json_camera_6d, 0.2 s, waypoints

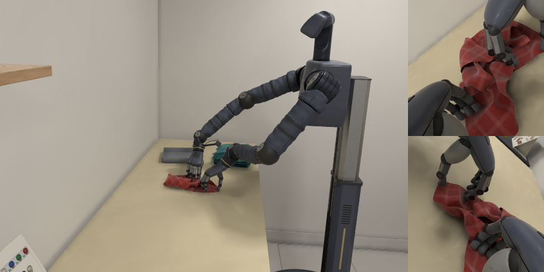R -31 217 2040, -3 97 23, -19 22 -96, 40, tips 15 19 125, 21 74 126, 4 74 125, -13 74 122, -27 77 109. L 38 252 1915, -4 97 25, 100 3 8, 45, tips 15 -16 124, 21 -76 126, 4 -77 125, -13 -77 122, -28 -79 109. Base. Camera 726, 3 -97 -24
{"right": {"position": [-0.031, 0.217, 2.040], "rotation": [0.981, 0.074, -0.179, -0.192, 0.218, -0.957], "gripper": 0.040, "thumb": [0.015, 0.019, 0.125], "index": [0.021, 0.074, 0.126], "middle": [0.004, 0.074, 0.125], "ring": [-0.013, 0.074, 0.122], "little": [-0.027, 0.077, 0.109]}, "left": {"position": [0.038, 0.252, 1.915], "rotation": [-0.070, -0.248, 0.966, 0.997, 0.026, 0.079], "gripper": 0.045, "thumb": [0.015, -0.016, 0.124], "index": [0.021, -0.076, 0.126], "middle": [0.004, -0.077, 0.125], "ring": [-0.013, -0.077, 0.122], "little": [-0.028, -0.079, 0.109]}, "base": [0.000, 0.000, 0.000]}

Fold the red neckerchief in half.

{"right": {"position": [-0.031, 0.221, 2.039], "rotation": [0.981, 0.083, -0.178, -0.191, 0.213, -0.958], "gripper": 0.029, "thumb": [0.015, 0.025, 0.125], "index": [0.021, 0.068, 0.126], "middle": [0.004, 0.071, 0.125], "ring": [-0.013, 0.068, 0.122], "little": [-0.027, 0.073, 0.109]}, "left": {"position": [0.035, 0.255, 1.916], "rotation": [-0.058, -0.246, 0.967, 0.997, 0.027, 0.067], "gripper": 0.037, "thumb": [0.015, -0.020, 0.125], "index": [0.021, -0.070, 0.126], "middle": [0.004, -0.074, 0.125], "ring": [-0.013, -0.074, 0.122], "little": [-0.028, -0.076, 0.109]}, "base": [0.000, 0.000, 0.000]}
